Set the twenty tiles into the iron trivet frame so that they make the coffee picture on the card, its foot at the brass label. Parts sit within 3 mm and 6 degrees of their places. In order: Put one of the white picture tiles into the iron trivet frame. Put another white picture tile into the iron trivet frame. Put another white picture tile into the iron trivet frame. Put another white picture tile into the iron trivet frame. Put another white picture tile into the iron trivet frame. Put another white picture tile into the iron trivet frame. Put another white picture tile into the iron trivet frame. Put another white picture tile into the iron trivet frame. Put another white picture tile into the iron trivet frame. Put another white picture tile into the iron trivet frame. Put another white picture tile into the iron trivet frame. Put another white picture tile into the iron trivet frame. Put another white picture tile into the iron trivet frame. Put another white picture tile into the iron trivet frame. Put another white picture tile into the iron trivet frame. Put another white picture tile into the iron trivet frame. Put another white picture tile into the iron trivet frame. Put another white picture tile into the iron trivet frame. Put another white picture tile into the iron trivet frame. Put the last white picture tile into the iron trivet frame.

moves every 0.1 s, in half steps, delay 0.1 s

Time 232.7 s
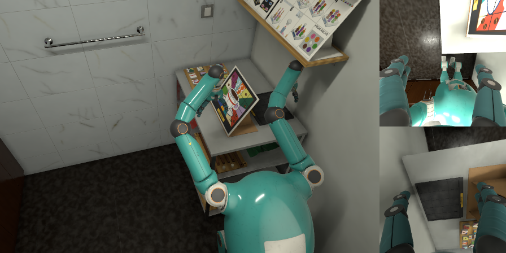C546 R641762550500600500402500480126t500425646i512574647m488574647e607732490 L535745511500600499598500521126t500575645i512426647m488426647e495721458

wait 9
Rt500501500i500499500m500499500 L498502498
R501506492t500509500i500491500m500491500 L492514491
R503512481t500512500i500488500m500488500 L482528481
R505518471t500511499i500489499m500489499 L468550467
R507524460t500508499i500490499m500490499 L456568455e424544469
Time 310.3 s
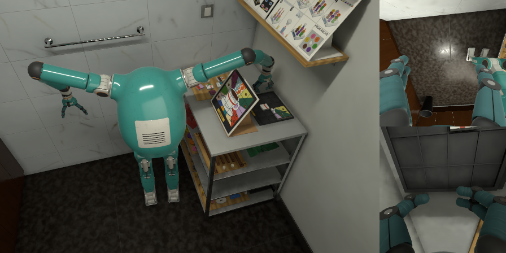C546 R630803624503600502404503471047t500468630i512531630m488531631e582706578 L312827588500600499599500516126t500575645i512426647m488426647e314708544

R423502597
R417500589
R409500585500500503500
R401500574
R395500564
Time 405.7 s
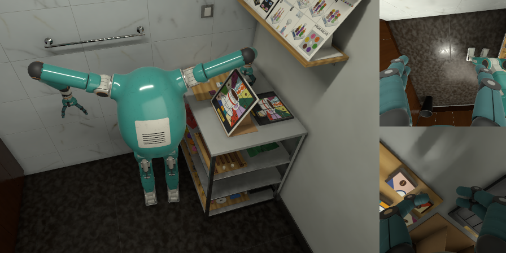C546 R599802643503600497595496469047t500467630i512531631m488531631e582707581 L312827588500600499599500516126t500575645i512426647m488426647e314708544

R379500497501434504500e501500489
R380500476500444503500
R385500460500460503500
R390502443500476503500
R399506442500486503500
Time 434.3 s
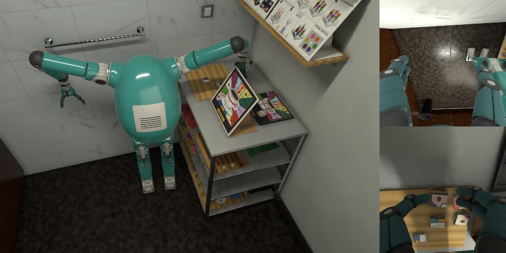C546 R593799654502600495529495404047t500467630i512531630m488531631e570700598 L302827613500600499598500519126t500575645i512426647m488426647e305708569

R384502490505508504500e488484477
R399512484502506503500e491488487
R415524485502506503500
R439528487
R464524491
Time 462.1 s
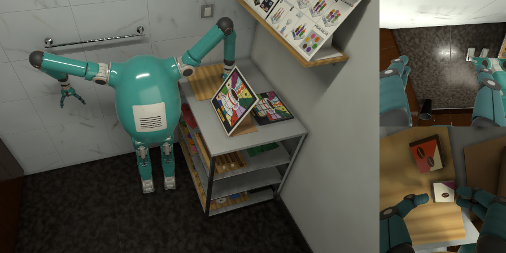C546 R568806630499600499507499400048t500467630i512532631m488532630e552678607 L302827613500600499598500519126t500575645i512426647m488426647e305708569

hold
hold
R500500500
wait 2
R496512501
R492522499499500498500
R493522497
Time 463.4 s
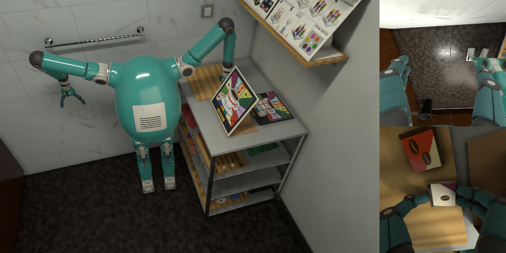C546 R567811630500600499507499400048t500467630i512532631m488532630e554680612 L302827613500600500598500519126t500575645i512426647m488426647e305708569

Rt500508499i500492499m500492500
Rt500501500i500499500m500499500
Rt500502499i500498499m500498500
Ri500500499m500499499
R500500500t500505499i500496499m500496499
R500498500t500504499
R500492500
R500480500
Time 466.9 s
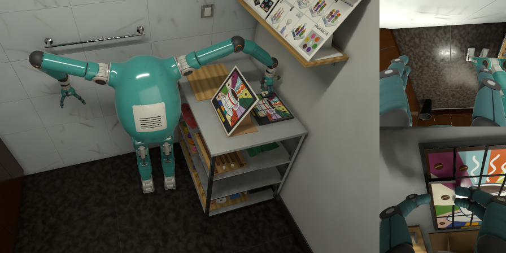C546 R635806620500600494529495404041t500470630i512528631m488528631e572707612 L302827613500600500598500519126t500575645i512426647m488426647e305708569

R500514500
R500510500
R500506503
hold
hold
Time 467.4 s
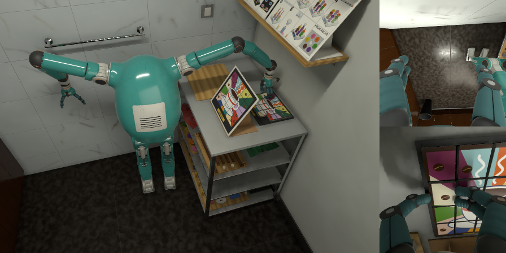C546 R634810621502600494528494404041t500470630i512528631m488528631e573709613 L302827613500600500598500519126t500575645i512426647m488426647e305708569

hold
Rt500506498i500495499m500495499
Rt500500499i500499500m500499500
Rt500498500i500502500m500502500
Rt500497500i500503500m500503500
Rt500497500
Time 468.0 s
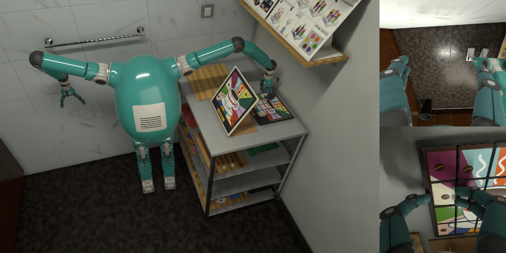C546 R634810621502600494528494404042t500469629i512529631m488529631e573709613 L302827613500600500598500519126t500575645i512426647m488426647e305708569

hold
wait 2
R500494500
R500484500
R494474502500504500500
R484470509500514500500
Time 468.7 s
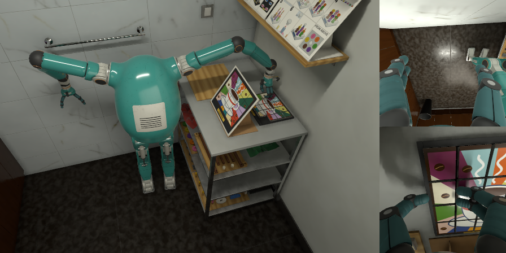C546 R634808621502600494528494404047t500467629i512531631m488531631e573708612 L302827613500600500598500519126t500575645i512426647m488426647e305708569

R468474518501528502500
R451482528501546502500
R434490535501564502500
R419496539503578500500
R411500537503584500500
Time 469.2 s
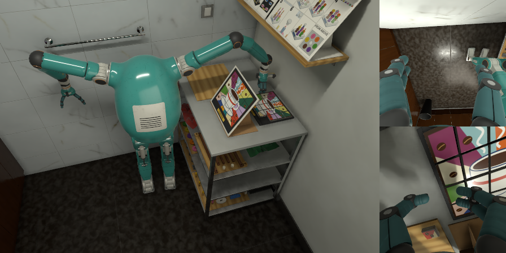C546 R624802626500600495494494400047t500467629i512531631m488531631e568698609 L302827613500600499598500519126t500575645i512426647m488426647e305708569

R407500535504588499500e470456502
R406500531504588499500
R406500526503588500500
R411504520502582499500
R422512515502570499500
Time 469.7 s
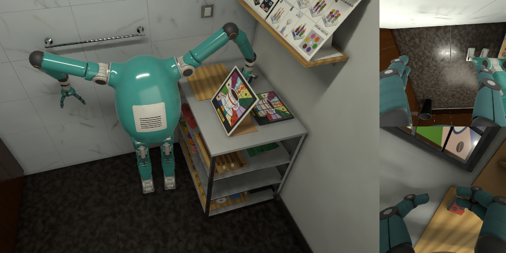C546 R599802635498600498424497435047t500467629i512531631m488531631e559686612 L302827613500600499598500519126t500575645i512426647m488426647e305708569

R440518509503552500500
R460518507503532500500
R478514504500516500500
hold
R498502501500502500500
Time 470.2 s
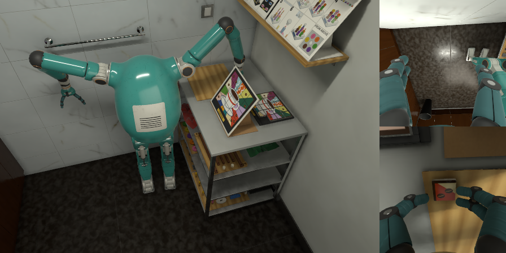C546 R585806637500600499404499472047t500467629i512531631m488531631e554682618 L302827613500600500598500519126t500575645i512426647m488426647e305708569

hold
hold
hold
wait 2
R499510498
R499520498501500502500
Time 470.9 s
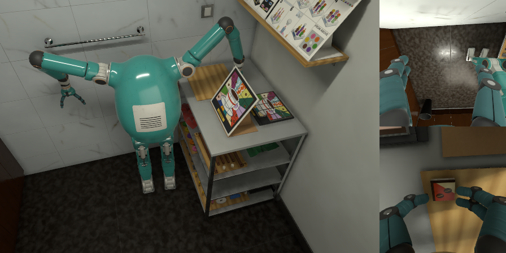C546 R584806637500600499404499473047t500467629i512531631m488531631e554682618 L302827613500600500598500519126t500575645i512426647m488426647e305708569

R499520498
R500516500
hold
hold
hold
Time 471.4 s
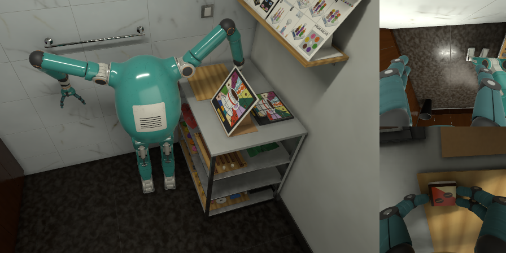C546 R584810637499600499404499473047t500467629i512531631m488531631e557685619 L302827613500600500598500519126t500575645i512426647m488426647e305708569

hold
Rt500503500i500496500m500496500
Rt500511500i500490500m500489500
Rt500501501i500499500m500499500
Rt500501499i500499499m500499499
hold
Rt500504498i500496499m500496499
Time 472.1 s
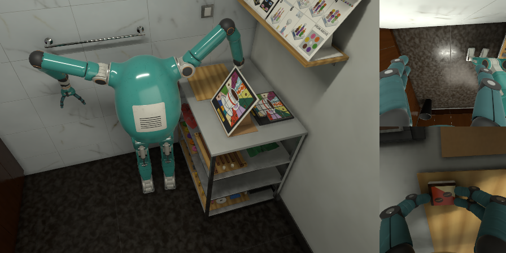C546 R584810637499600499404499473041t500469631i512528631m488528631e557685619 L302827613500600500598500519126t500575645i512426647m488426647e305708569

R500498500
R500486500m500497500
R503474500500502500500t500505498m500497499
R516466495500510500500m500496499
R533464488498520501500t500506498i500495499
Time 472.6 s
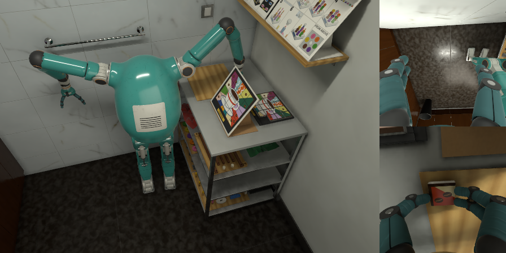C546 R585807637499600499403499475041t500469630i512527631m488527631e555683618 L302827613500600500598500519126t500575645i512426647m488426647e305708569

R559472479498536501500
R582484470500554500500t500507497i500494498m500494498
R600494455501570502500
R607498440501580502500t500508497i500493498m500493498
R604500425500584500500
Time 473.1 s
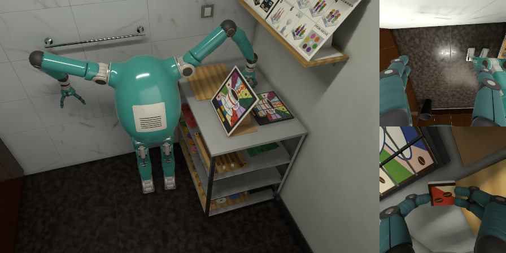C546 R602801630498600500401498514041t500470630i512527631m488527631e558685616 L302827613500600500598500519126t500575645i512426647m488426647e305708569

R597500412500586500500t500510496i500492497m500492497
R581500400500586500500
R564500387500582500500
R543500378500572500500t500511496i500491497m500491497
R525500374502560499500
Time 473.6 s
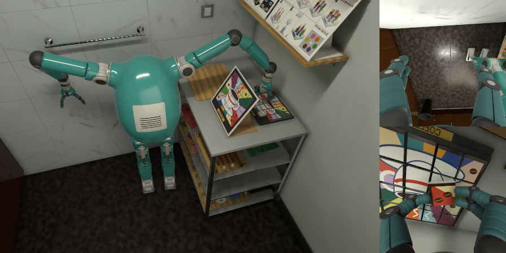C546 R627801603497600502447497585040t500470630i512527631m488527631e568699615 L302827613500600500598500519126t500575645i512426647m488426647e305708569

R505500370502540499500
R492500373502522499500
R485506387500510500500
R481514405500504500500e519556486
R484516433e513540483
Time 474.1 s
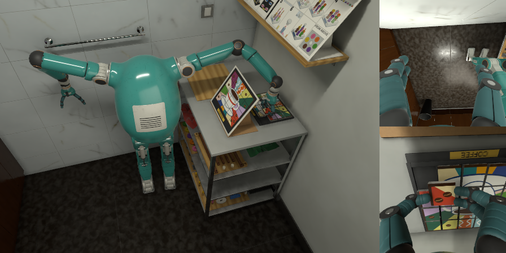C546 R627802571498600504471496596040t500470630i512527631m488527631e575713613 L302827613500600500598500519126t500575645i512426647m488426647e305708569

R488514457e505520484
R493508480
hold
hold
R498500501500500500500
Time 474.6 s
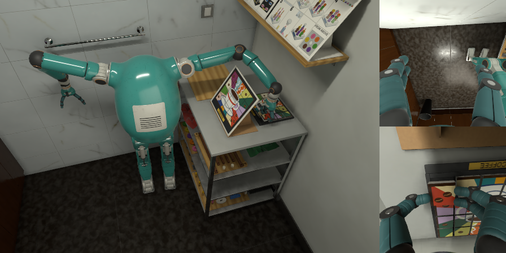C546 R625804563498600504472496596040t500470630i512527631m488527631e577719610 L302827613500600500598500519126t500575645i512426647m488426647e305708569

hold
hold
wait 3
R501510502501500502500
R500518503505500504500
R498520501
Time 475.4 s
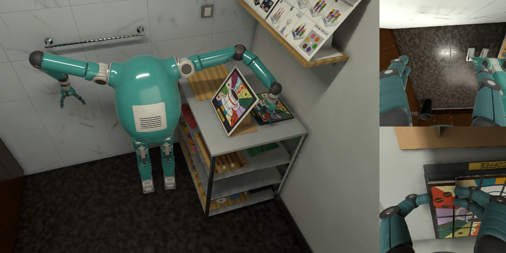C546 R625806563498600505472494596040t500470630i512527631m488527631e577720610 L302827613500600500598500519126t500575645i512426647m488426647e305708569

R500514500
R500510500
R499506498
hold
hold
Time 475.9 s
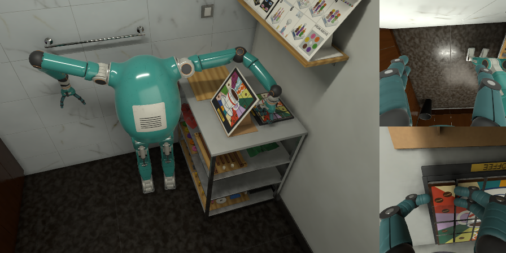C546 R625809563497600506472493596040t500470630i512527632m488527631e578722609 L302827613500600499598500519126t500575645i512426647m488426647e305708569

hold
hold
R500498500
R499496498
R497496500
R497500500
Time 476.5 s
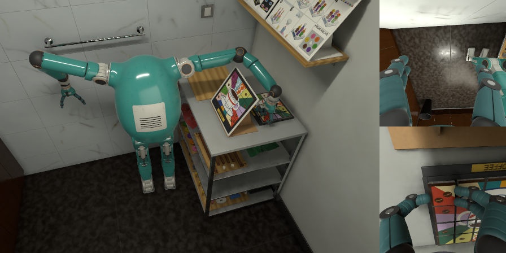C546 R625809563497600506472493596040t500470630i512527632m488527631e578723609 L302827613500600500598500519126t500575645i512426647m488426647e305708569

hold
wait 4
Rt500506498i500495498m500495498
Rt500501500i500499500m500499500
Rt500498500i500502500m500502500
Rt500497500i500503500m500503500
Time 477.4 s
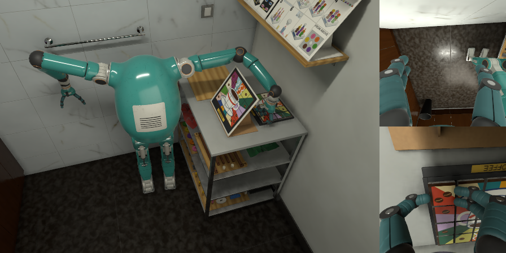C546 R624809563497600506472493596041t500470630i512527632m488527631e578722609 L302827613500600500598500519126t500575645i512426647m488426647e305708569

Rt500496500i500505500m500505500
Rt500498500m500503500
R500492500i500502499m500502499
R500480500t500501499m500500499
R501466509i500500499
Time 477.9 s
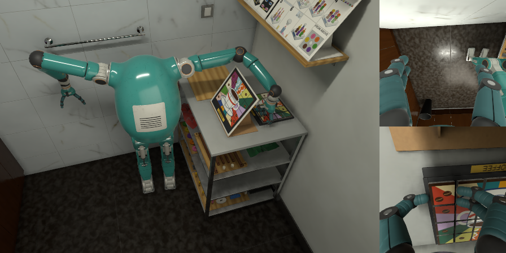C546 R624808563497600506472493596048t500466630i512532631m488532631e578722609 L302827613500600500598500519126t500575645i512426647m488426647e305708569

R505456524
R510452545
R515454568497500500500
R518460590
R519468608497500500500
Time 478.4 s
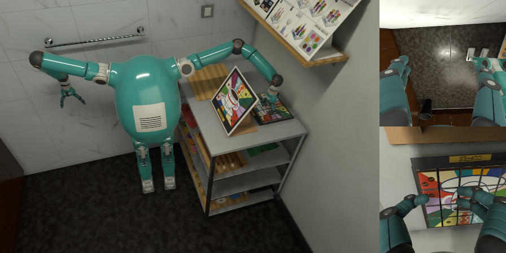C546 R627796574497600505472494596047t500467629i512532631m488531630e574712614 L302827613500600499598500519126t500575645i512426647m488426647e305708569

R518472618
R518472620497500500500
R515472623
R510472623499500498500
R508474620499500498500
